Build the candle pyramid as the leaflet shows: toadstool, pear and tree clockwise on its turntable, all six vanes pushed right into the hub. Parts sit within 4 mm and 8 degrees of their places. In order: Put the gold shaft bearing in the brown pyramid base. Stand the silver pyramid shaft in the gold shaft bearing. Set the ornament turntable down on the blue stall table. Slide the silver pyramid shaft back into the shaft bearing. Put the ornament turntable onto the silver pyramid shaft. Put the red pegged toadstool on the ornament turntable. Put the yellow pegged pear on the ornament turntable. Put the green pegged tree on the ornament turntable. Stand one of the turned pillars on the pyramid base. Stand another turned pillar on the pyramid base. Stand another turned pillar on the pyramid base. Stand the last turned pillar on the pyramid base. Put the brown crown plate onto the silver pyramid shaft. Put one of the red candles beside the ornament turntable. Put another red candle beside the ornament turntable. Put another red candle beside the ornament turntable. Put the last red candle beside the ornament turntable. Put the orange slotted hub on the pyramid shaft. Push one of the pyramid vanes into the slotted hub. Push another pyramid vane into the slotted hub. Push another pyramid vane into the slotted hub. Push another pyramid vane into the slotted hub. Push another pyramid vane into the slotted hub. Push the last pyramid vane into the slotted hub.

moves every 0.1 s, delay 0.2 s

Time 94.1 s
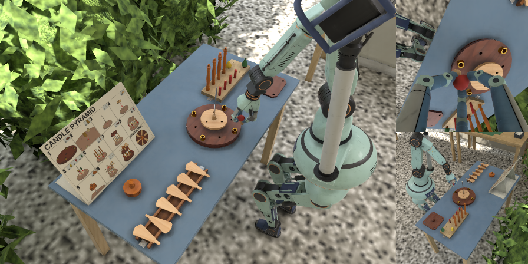C549 R549761497481598509415479548022t500482645i516510645m482510645e611629495

hold
hold
hold
hold
R495495504501502502500
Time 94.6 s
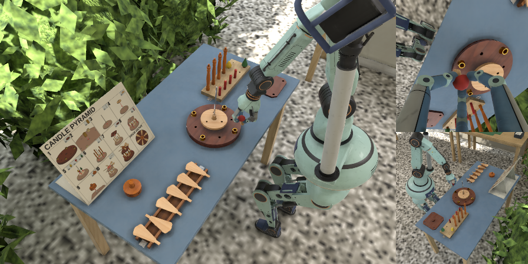C549 R548761498481598508414480548022t500482645i516510645m482510645e610629495

R489491508502505504500
R478497515505509507500
R468506522508513510500
R465514523509514511500
R468518520508512511500
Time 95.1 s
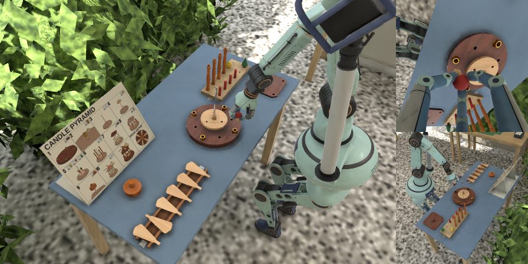C549 R541760503475596516422471555022t500482645i516510645m482510645e606630495

R478517513506508508500
R489515506503504504500
R495511502
R498507501501500501500
R500503500
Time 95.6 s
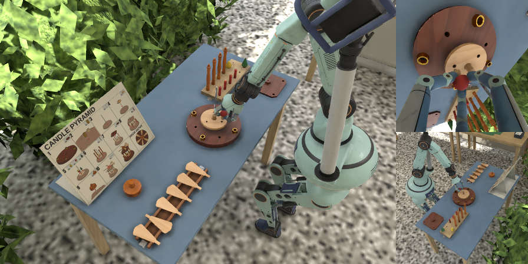C549 R528768511467590529436456563022t500482645i516510645m482510645e591637496

hold
hold
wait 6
R499500500
hold
hold
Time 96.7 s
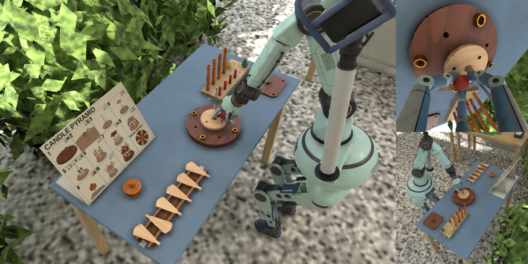C549 R528770511466589530436455562022t500482645i516510645m482510645e590637496

hold
R500501500
R499503500
R499505500
R500505500
R500506500
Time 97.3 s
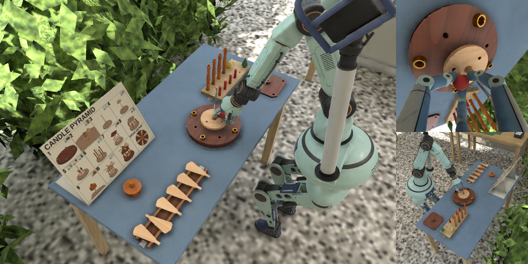C549 R528770511466589530436455562022t500482645i516510645m482510645e590637496

R500506500
R500505500
Rt500507498i485491492m515492492
R498503501
hold
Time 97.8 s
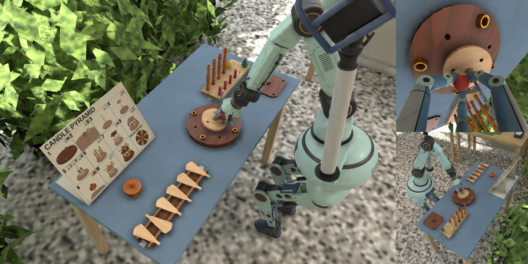C549 R528772510466589530436455562022t500483644i516510646m483511645e588638496

hold
R498501501
R498499501
R498497501
R498495501
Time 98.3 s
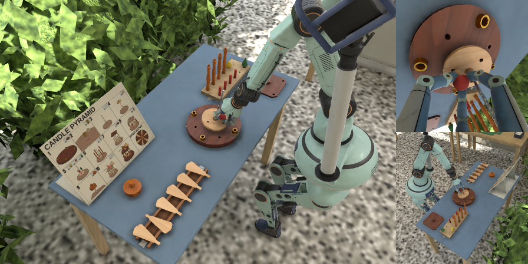C549 R528772510466589530436455562022t500482645i516509646m483510645e588638496

R499494500
R500495500
hold
hold
hold
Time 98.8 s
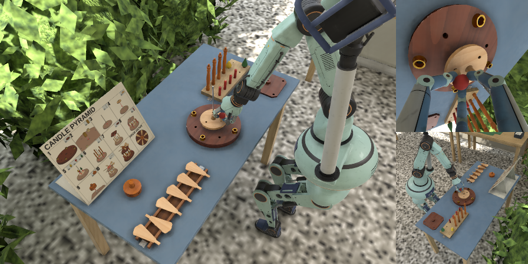C549 R528770511466589530436455562022t500482645i516509645m483510645e590637496

Rt500509496i485493492
hold
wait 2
R501500500
R501501500499500500500
R501502500
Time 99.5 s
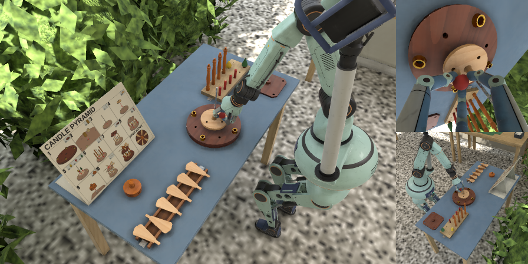C549 R528770511466589530436455562022t500482645i516509645m483510645e590637496

R500502500
R500502500
R500502500
R500502500
R500502500
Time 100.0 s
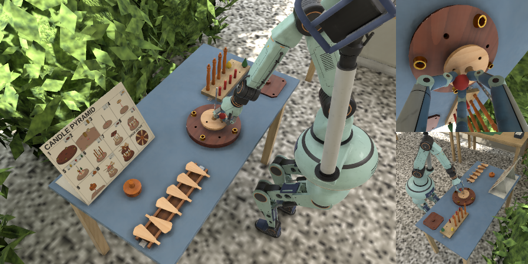C549 R528771511466589529436455562022t500482645i516509645m483510645e590638496

hold
R500501500
hold
hold
hold
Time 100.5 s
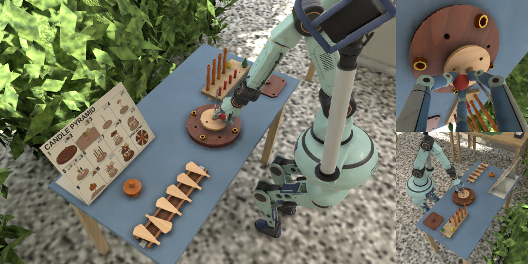C549 R528771511466589529436455562022t500482645i516509645m483510645e589638496

hold
R500500499
R501501499
hold
R500502500
hold
R500501500
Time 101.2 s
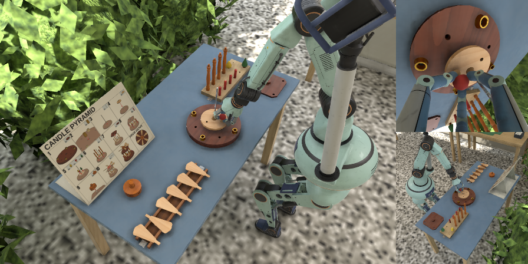C549 R528772510466589529436455562022t500482645i516509645m483510645e588638496

hold
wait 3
R499501501
R498502501
R498503500
R499503500
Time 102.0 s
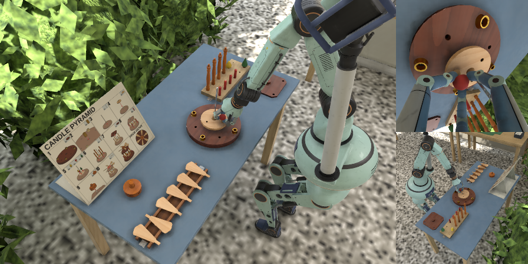C549 R528773511466589529436455562022t500482645i516509645m483510645e588639496

hold
hold
hold
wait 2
Rt500505498i492496496m507496497
Rt500501500i499500500m501500500
